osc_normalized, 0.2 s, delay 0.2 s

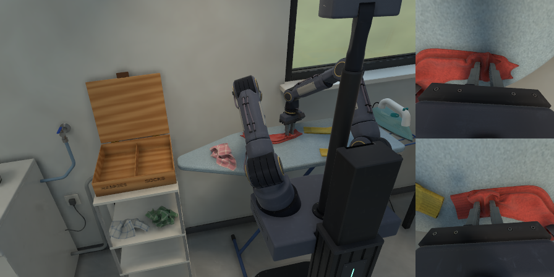R 549 -120 901, -1 0 -100, -26 97 0, 20. L 588 68 900, 0 0 -100, 60 80 0, 19. Base. Camera -711 504 1745, 84 -12 -53, -19 -98 -7

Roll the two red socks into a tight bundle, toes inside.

[0.003, -0.021, -0.003, -0.002, -0.010, 0.001, 0.45, 0.013, 0.018, -0.001, 0.001, 0.004, -0.001, 0.45, 0.000, 0.000, 0.000]
